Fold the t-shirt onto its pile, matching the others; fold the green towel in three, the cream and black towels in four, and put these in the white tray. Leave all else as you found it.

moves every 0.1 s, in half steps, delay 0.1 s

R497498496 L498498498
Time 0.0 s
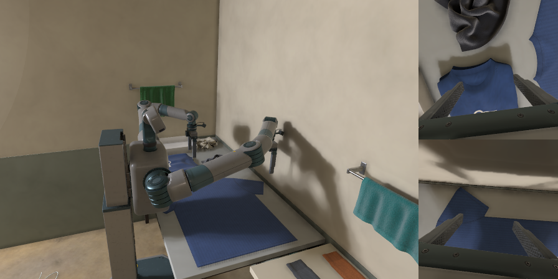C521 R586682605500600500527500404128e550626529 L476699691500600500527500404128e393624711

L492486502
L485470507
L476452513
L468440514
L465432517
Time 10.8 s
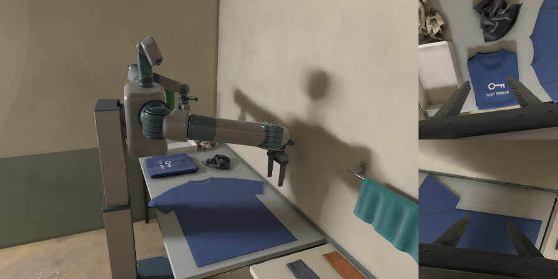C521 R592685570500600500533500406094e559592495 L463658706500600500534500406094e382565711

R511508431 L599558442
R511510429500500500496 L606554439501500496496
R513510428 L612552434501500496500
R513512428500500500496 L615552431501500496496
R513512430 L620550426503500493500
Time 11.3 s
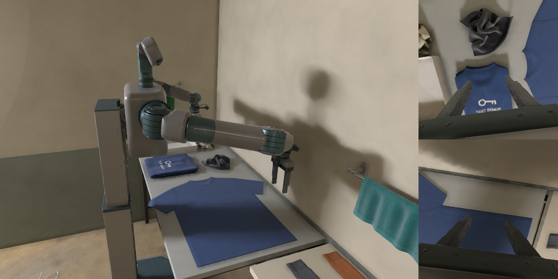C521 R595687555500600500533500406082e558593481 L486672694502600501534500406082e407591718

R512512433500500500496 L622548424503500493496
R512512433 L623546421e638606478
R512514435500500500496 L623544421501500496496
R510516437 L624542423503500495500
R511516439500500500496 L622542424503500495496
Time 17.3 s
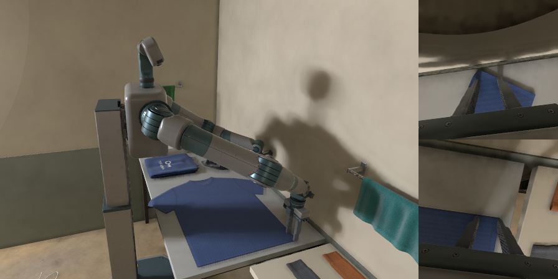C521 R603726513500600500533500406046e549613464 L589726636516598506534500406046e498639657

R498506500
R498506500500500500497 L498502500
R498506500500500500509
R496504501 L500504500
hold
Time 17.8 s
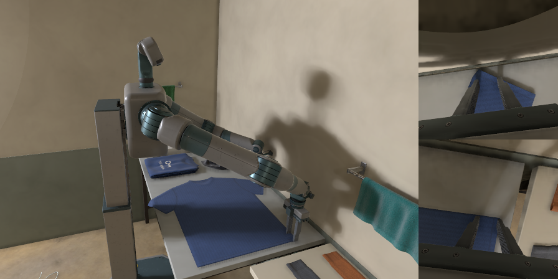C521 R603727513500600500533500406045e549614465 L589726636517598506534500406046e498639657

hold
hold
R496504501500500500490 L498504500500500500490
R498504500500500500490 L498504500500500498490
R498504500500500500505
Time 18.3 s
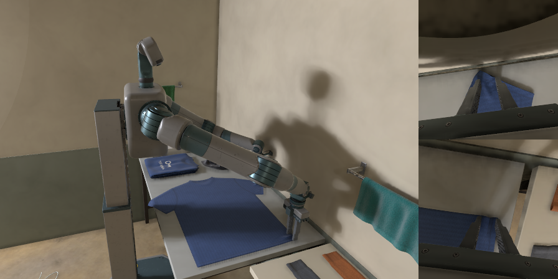C521 R603727513500600500533500406035e550614465 L589726635516598506534500406036e499639656

R496504501500500500504 L496504503500500500504
hold
hold
R496504501500500500490 L496504503500500500490
R496504501500500500490 L496504503502500500490
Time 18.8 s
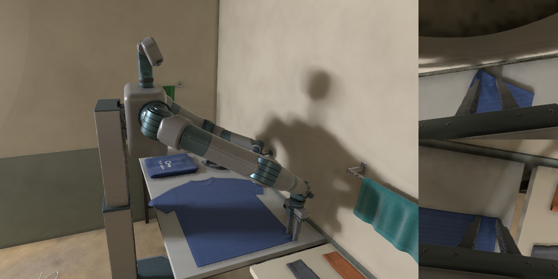C521 R603727513500600499533500406030e550614465 L589726635517598506534500406039e499639657

R498504498500500500504
L498504500500500500504
R498504498500500500490 L498504500500500500496
R496504499500500500490 L498504500500500500490
L496504501500500500497
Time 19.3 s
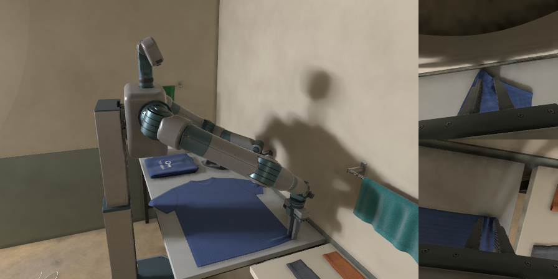C521 R603727513500600499533500406024e550614465 L589726635517598506534500406024e499640656

R496504501500498500503 L496504503500500500504
R496504501500498500496 L496504503500500500492
L496504503500500500490
R498504498500500500500
L496502503500500500503
R496504499500500500492 L496504503500500500496
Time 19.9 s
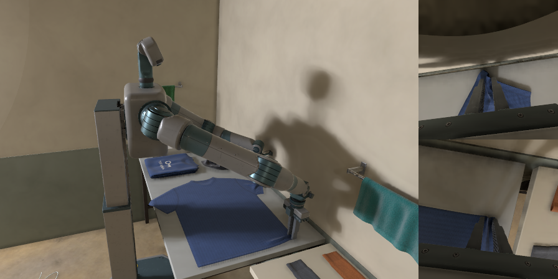C521 R603727513500600500534500406021e550614465 L589726635517598506534500406018e499640657

hold
hold
hold
hold
hold
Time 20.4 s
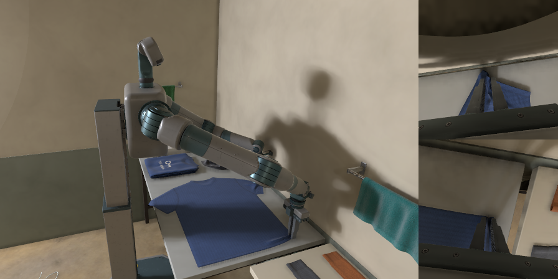C521 R603727513500600500534500406013e550614465 L589726635517598506533500406014e498640657

R496506501500500500496 L496502503500500500494
hold
R496504501 L496504503
hold
R496504499500500500495 L496504501502500500495
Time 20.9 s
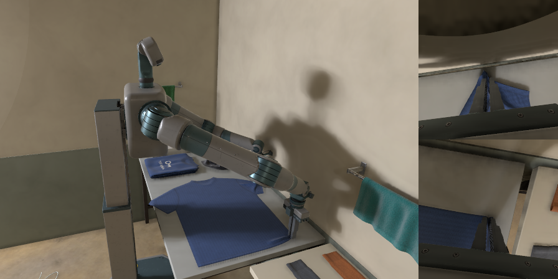C521 R603727513500600500534500406009e550614465 L589726635517598505533500406007e498640657

hold
hold
hold
hold
hold
L496504503
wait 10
L496502503
R496498499 L494490501
R496492499502500498500 L492478502
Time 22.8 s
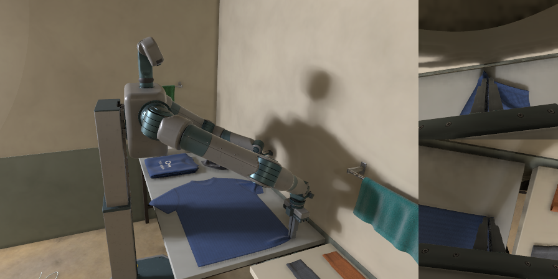C521 R603727513500600500534500406005e549614465 L589726635517598506533500406004e498640657

R494484499501500496500 L490464500500500498500
R494478499503500493500 L487454498
R491474498 L485452497501500496500
R491474498503500493500 L483452497
R489474498 L481452496
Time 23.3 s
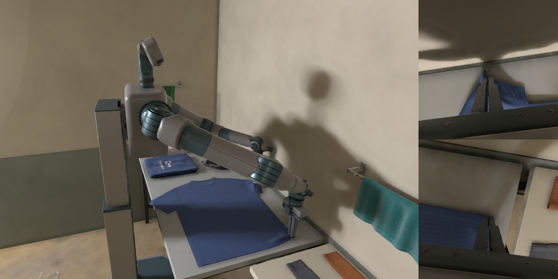C521 R603724513503600501534500406005e549612461 L587719635519598506533500406004e496639661

R489474498503500495500 L477450496502498498500
R487474496503500493500 L472448491
R483472497 L468446490501500496500
R480472494503500493500 L461444487501500496500
R478470494503500493500 L455444486501500496500e482488534
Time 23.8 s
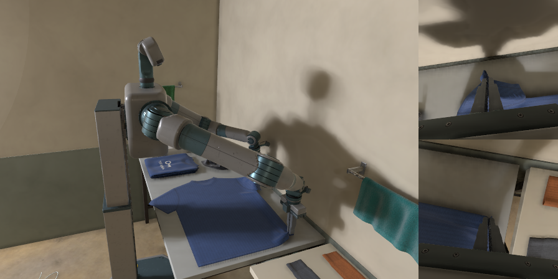C521 R601719512507600503534500406005e548608456 L583709633521598508534500406004e493637667

R476472492503500493500 L448446483501500496500
R474474493502500491500 L444448482501500496500
R470476492502500491500 L437450479501500496500
R468476490502500491500 L433450478501500496500
R465476488503500493500 L426454473501500496500
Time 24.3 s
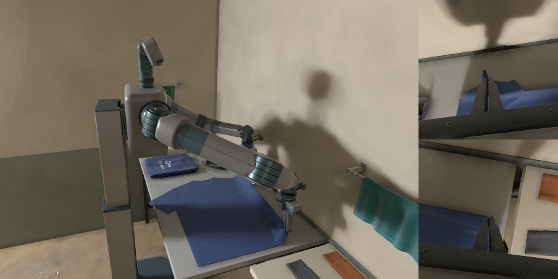C521 R596714511512599505534500406005e545605448 L572699630524597509534500406004e488636675

R463478489503500493500 L419458473501500496500
R461482487502500491500 L415466471501500496500
R459486487502500491500 L413474472e473506519
R457488486502500491500 L409480471501500496500e472508515
R457490486502500491500 L407484469501500496500
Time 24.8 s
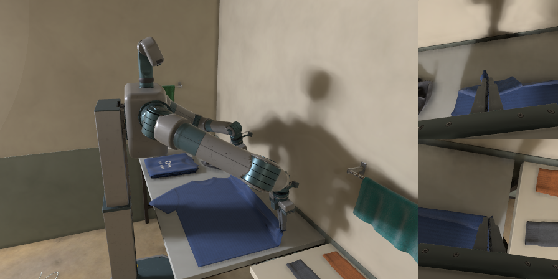C521 R589710508518598506534500406005e541602440 L556691624528596509534499406004e482637680

R457492486502500491500 L407488469503500495500
R457494486502500491500 L406492467
R457496488505500493500 L408498469501500496500
R457500488505500493500 L411504470501500496500
R459502487503500493500 L411512470501500496500
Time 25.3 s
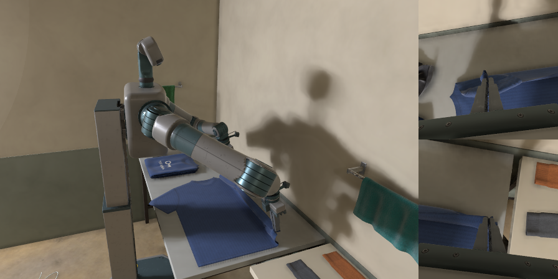C521 R581709505524597508533500406005e535602432 L538690617531594511534500406004e475641682

R461506487502500491500 L415518471501500496500e474528493
R463508489502500491500 L419522473501498496500e474530493
R463510489502500491500 L424524474501498496500
R468510490503500493500 L430526477501500496500
R470510492503500493500 L435530478
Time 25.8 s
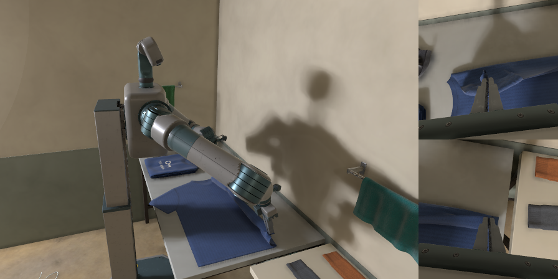C521 R573711503529595510533500406005e530604426 L522694612534593512534499406004e469647681

R472512493503500493500e488506488 L439532481504500497500
R474512493503500493500 L443536480504500497500
R474514493501500494500 L450536483501500496500
R478514494501500494500 L454536484501500496500
R481514496501500494500 L457536488
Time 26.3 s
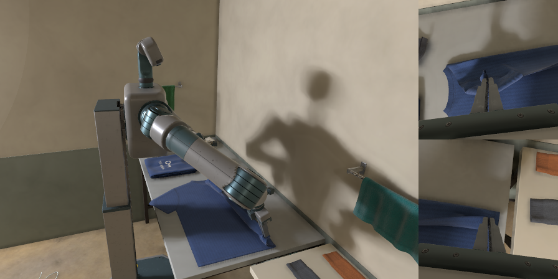C521 R568714501533594512533500406005e527606423 L511701608537592513534500406004e463654678

R483514495 L463534489501500496500e475516495
R483514497503500495500 L468534490
R485514497503500495500 L472534491
R487514496501500494500 L472536493502500498500
R489512496501500494500 L475534495
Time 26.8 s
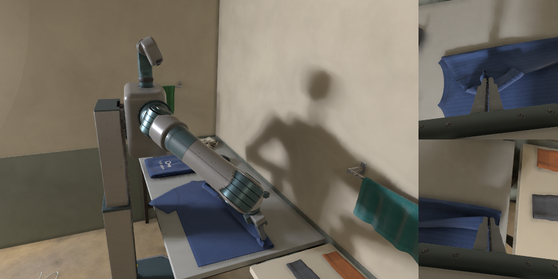C521 R565717500536592513533500406005e524608422 L505708605539591514534500406004e457658677

R491508498 L483524497
L489514498500500498500
hold
hold
hold
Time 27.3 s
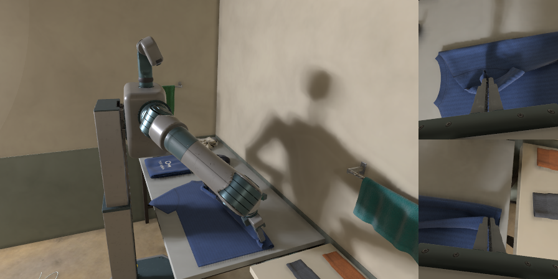C521 R564719499538591514534500406005e523610421 L502712604540591514534500406004e454660676

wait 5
R500496502502500498500 L503490504502500498500
R503492504503500493500 L509482504503500495500
R507490505502500491500 L515474505502500491500
R507488505504500489500 L518472507504500491500
R509486506504500489500 L520470508504500489500
R511486506504500489500 L522470510504500489500e519490503
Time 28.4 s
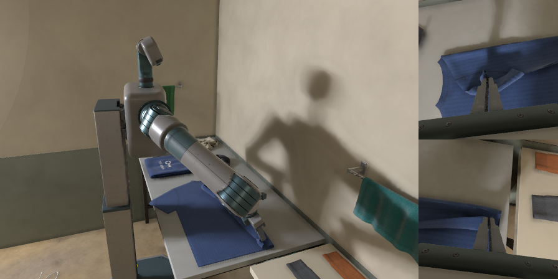C521 R566718500542589515534500406005e522611420 L505708605543589516534500406004e455659676

R512486510506500487500e476528490 L527468511504500487500
R514486511506500487500e456550484 L529468511506500487500
R512488518506498487500e440572483 L529474511504500489500
R510490520506498487500e430584485 L524480508504500489500
R510490512504498489500e422588486 L520484508504500491500
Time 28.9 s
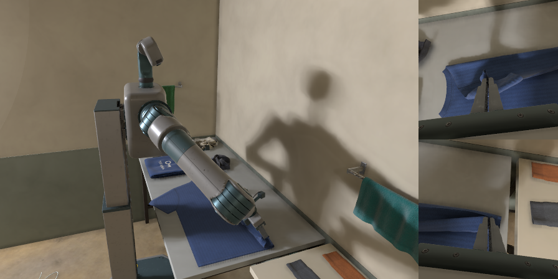C521 R568716502548586518534501406005e516617418 L510703607550585518534500406004e458658677

R511492496502500489500e414586488 L520486508504500491500
R518488497502502487500e407594495 L531484510504500491500
R522488498504502487500e400606509 L543482514504500489500
R526488507505502485500e389624527 L550482517504500487500
R527490505505502485500e373640549 L550484517504500487500
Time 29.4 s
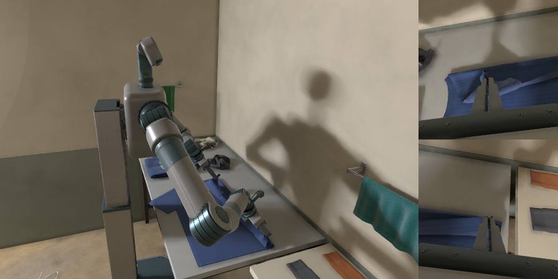C521 R571714504554582521535501406005e500635417 L516700609555581520534501406004e460656677

R523490504505502483500e354656577 L539490515505500485500
R513494493505504483500e333664607 L520498510505500485500
R504500487503504481500e333652626 L503506504505500483500
R499504484503504481500e346630633 L492512500505500483500
R497508486504504479500e361604635 L483522495506500480500
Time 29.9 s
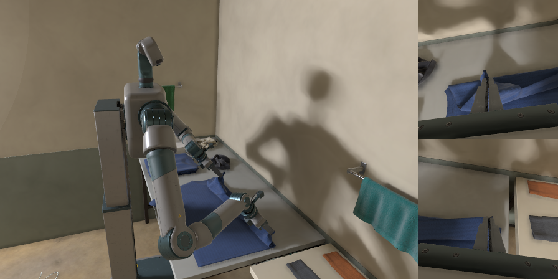C521 R575713506561575525535502406005e472664431 L523699611563575523534500406004e461655678

R496512491506504477500e382576616 L476534492508500478500
R495514493507502474500e402546584 L471544489510500476500
R495514495507502474500e424524551 L468546490510500476500
R495510495508502478500e448510524 L469542488506502478500
R493508497507500484500e465502509 L471538489505502485500
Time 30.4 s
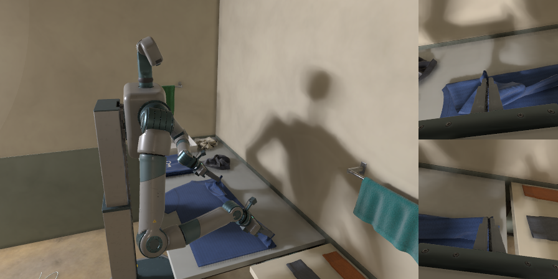C521 R575716503573562527534500406005e447678451 L518707610574562527534500406004e453662674

R493508497504500491500e480498500 L476534490
R493508497e489498498 L476530492501500496500
R493508497 L480528494
R491508498 L480526494
R492506500 L480524494
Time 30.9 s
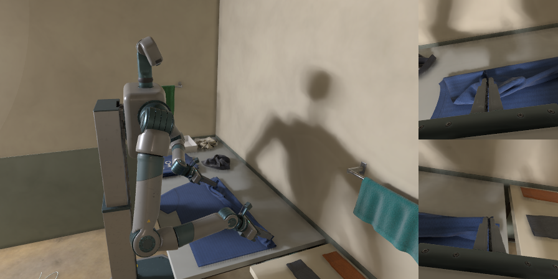C521 R574718503577558528534501406005e444678451 L514713608577557528534500406004e450665673

R494504499 L483520495
R496502499 L489514498
hold
hold
hold
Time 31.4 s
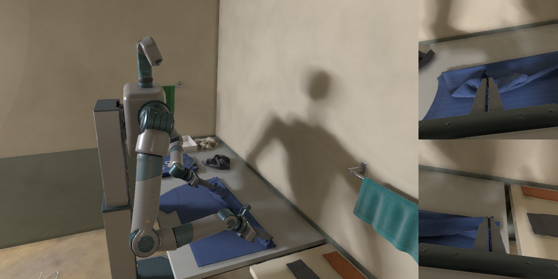C521 R573719502577558528534501406005e443678451 L512717607577557528534500406004e447666671

hold
hold
hold
R496500501
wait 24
R500494502 L500488502
R500492502 L505476503
R502490502498500502500 L511466504
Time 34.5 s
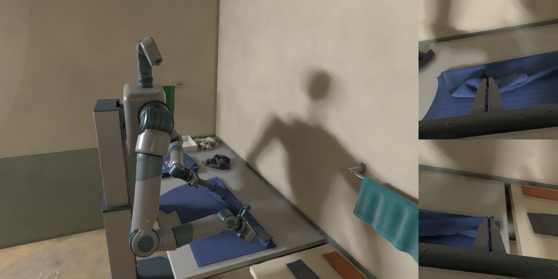C521 R573719503577558528534501406005e443678451 L512716607577557528534500406004e447666672

R502488502 L513462506e520488506
R502486502 L515458505
R502484502498500502500 L520456506
R505484503e511504506 L522450508
R505482503498500502500e512504508 L526448509
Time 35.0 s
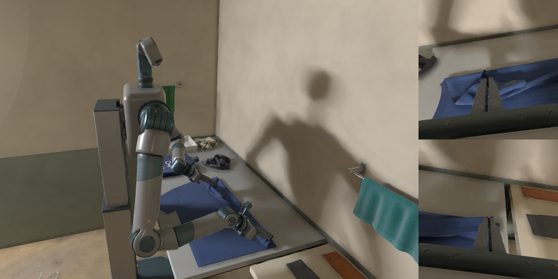C521 R573717503576559528534500406005e444678451 L515709608577557527533500406004e450664673

R505482503499500504500e514504510 L531444510
R507480503e516504509 L535442512
R509480504497500505500e520504508 L539440513
R509478504e522506508 L542438516
R509478504496502503500e522506508 L546438518
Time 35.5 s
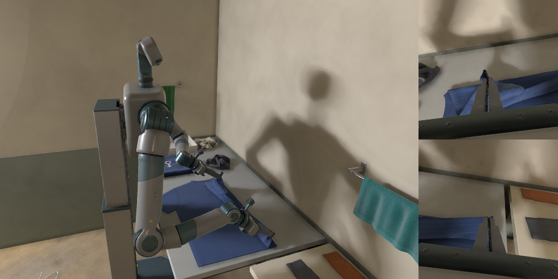C521 R575714504574561527534500406005e447679452 L521699610577557527534500406004e456660675

R509478504e522506508 L548440519
R511478506498502502500e524504508 L550442519
R511478506498500502500e525502505 L550448519
R511480506e529498501 L552454518
R511482504498500502500e529496494 L550460517
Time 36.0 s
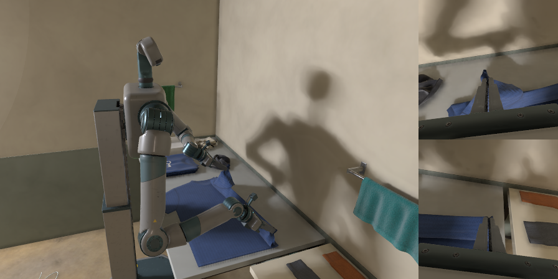C521 R577709505573563525533499406005e452680454 L532686614577557528534500406004e464653679

R513484504e529496492 L546466518
R513486506 L544470516
R511488506 L539476515
R511488504 L537478513
R511490504 L533482514e518478509
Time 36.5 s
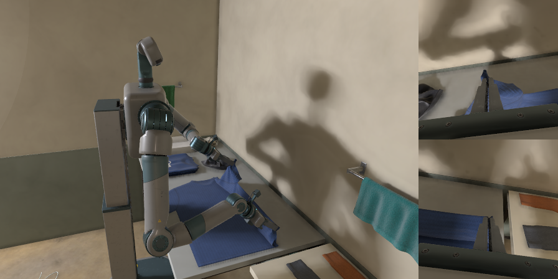C521 R580707506573564525533499406005e455679453 L541681617577557528534500406004e468649680

R509490504 L531484512
R507494503
L511492504
L502496502
hold
